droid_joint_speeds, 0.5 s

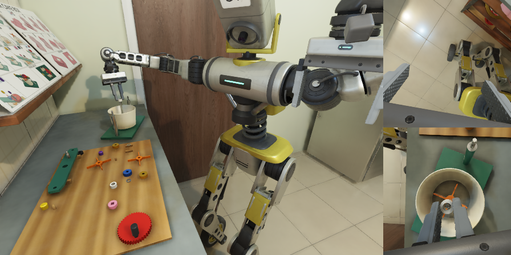R joints 95 103 -82 82 -71 106 -98, 270 -566 166, 6 36 -93, 99 -15 1, 18. L joints 28 120 19 134 -36 101 -133, 195 281 309, 0 0 -100, 0 -100 0, 110. Torso joints 388. Base. Camera 613 359 441, -59 -67 -44, -74 67 -3

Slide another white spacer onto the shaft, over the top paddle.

[-0.09, 0.04, -0.21, 0.03, 0.04, -0.27, -0.10, 1.00, -0.01, 0.02, 0.02, -0.03, 0.02, 0.01, -0.01, 0.00, -0.009, 0.000, 0.000, 0.000]
